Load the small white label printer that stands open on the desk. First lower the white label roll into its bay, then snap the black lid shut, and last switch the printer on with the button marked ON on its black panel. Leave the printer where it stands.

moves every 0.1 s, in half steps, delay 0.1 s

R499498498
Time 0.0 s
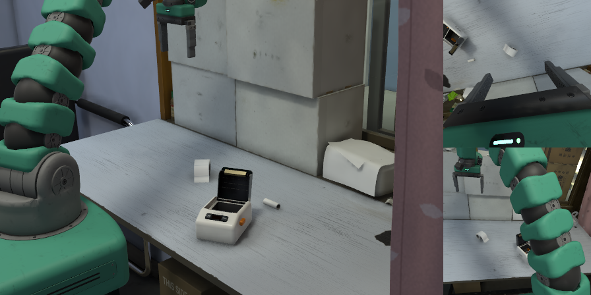C520 R469578650500600499435500576110e446503595

R498500501
R498506501e500510500
R499518498e500522500
R501528497e501532497
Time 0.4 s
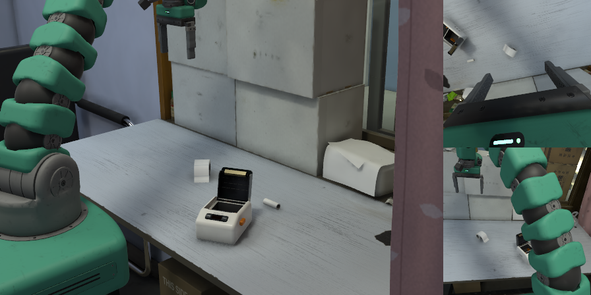C520 R469580650500600499435500576110e446505595

R497538499e500536500
R500536500e500532500
R499528498e500526500
R497520499e499522498
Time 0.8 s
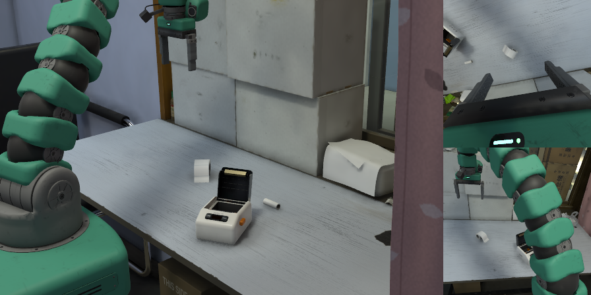C520 R469588651500600499435500576110e446512596

R499520498e499524498
R500528500e500530500
R499536498e500540500
R497538499e498544501
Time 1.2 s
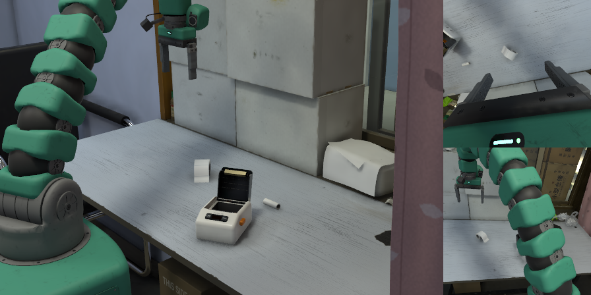C520 R469595651499600500435500576110e447518595

R499530498e496544500
R499528498e499530503
R499526498e499520503
R502520499e499516503
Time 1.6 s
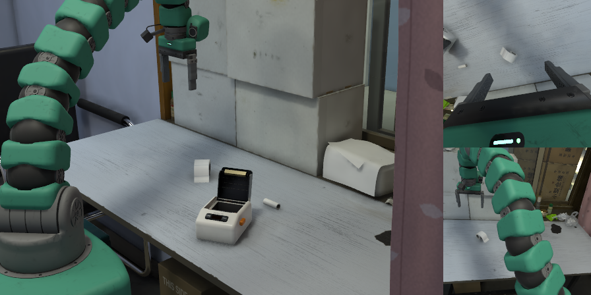C520 R469601650499600499435500576110e447525595

R498508501e496522500
R499512498e500516500
R499512498e497520499
R502518499e503516501
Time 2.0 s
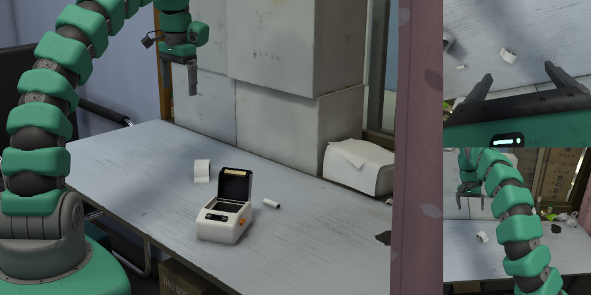C520 R469604650500600499435500576110e446529595

R497518499e498524501
R503520496e503518501
Re497516499
R502508499e503506501
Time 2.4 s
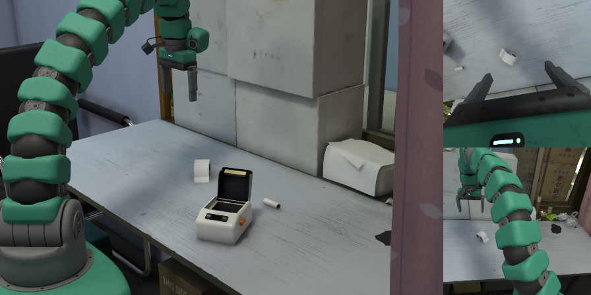C520 R469608650500600499435500576110e446533595

R496510500e501508502
R503514496e503512501
R497508499e497520499
R499508498e502514499
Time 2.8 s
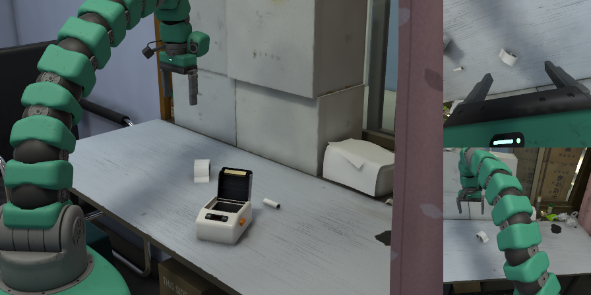C520 R469611650500600499435500576110e446535595

R498522501e501518502
R503520496e504516503
R496514500e497526499
R501528497e499542498
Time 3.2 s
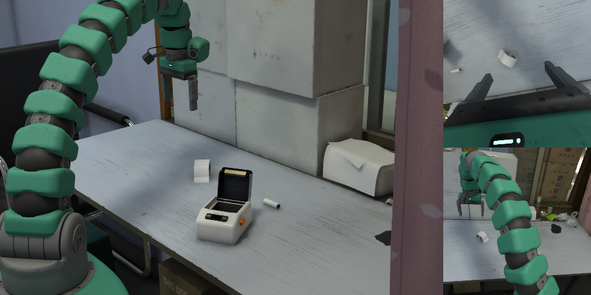C520 R469615650500600499435500576110e446539595

R498542501e498550501
R502538499e503532501
R499520498e503512501
R501506497e503504501
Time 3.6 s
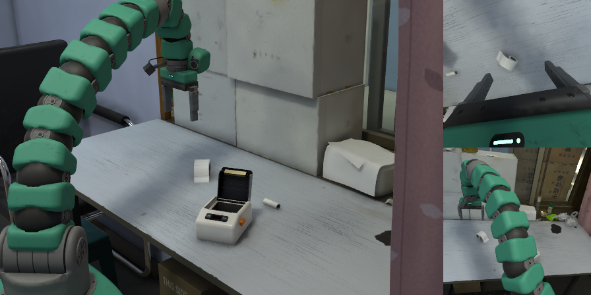C520 R469622650500600499435500576110e447546595

R497504499e500508500
R500516500e501518502
R500518500e497530499
R499518498e502522499
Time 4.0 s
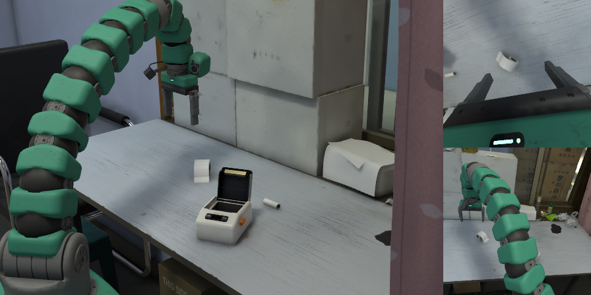C520 R469625651500600499435500576110e446550595

R497518499e497524499
R502518499e498526501
R496520500e501518502
R502516499e503510501
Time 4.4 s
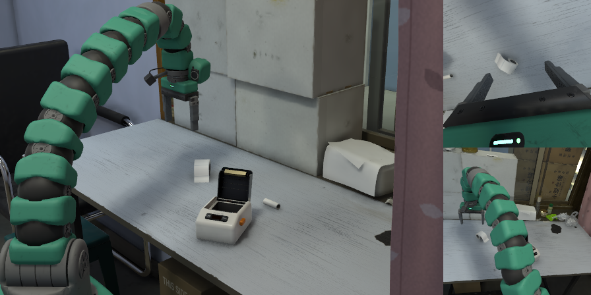C520 R469630651500600499435500576110e446554595

R499510498e500516500
R497510499e500518500
R499512498e502516499
R500506500e500512500
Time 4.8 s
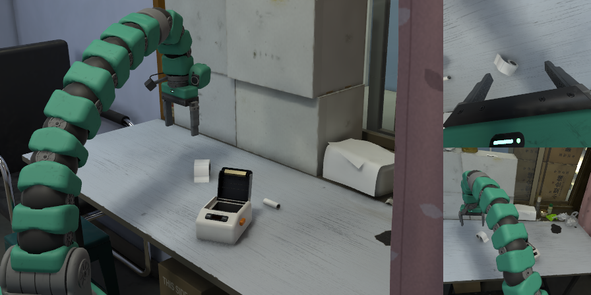C520 R468632651500600499435500576110e446557595

hold
hold
hold
hold
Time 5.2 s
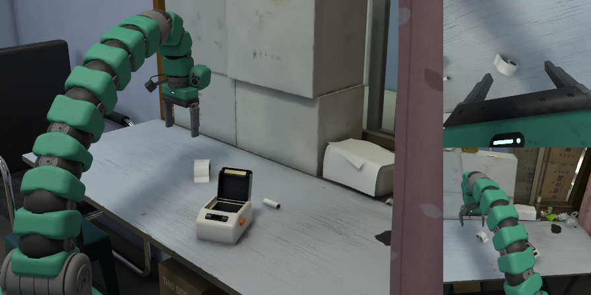C520 R469633651500600499435500576110e446558595

R504498495502496499460
R509502491505490497500
R512504489507482496500
R512504489509476495500
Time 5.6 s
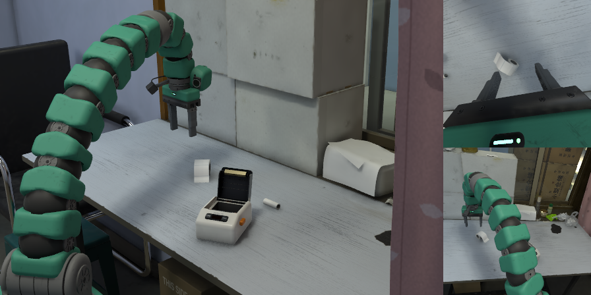C520 R470634649501600503430499571070e447556592

R514506488512472493500
R515506485514468493500
R514504488514468493500
R513508491515468494500
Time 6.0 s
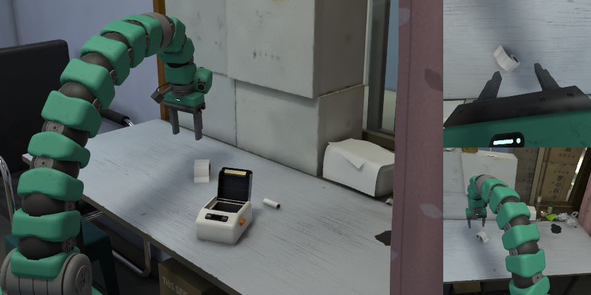C520 R473636647505599512416497554070e449554584

R512508489513466495500
R513506491514466493500
R511508490514468493500
R510510488513468495500
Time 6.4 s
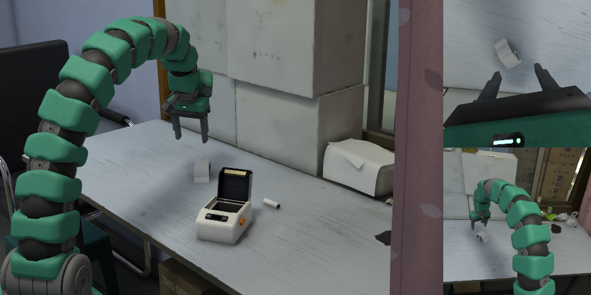C520 R476638645504597523405497531070e453553576

R513508491515468494500
R512514489514468493500
R515520490512472493500
R514528488508480498500
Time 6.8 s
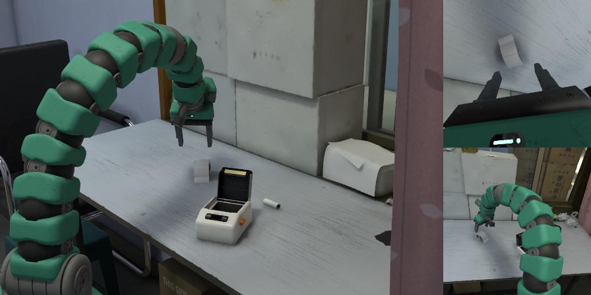C520 R479642643502594534400500508070e459555568

R511532494504490500500
R506528499502496499500
R505516502
R503504501
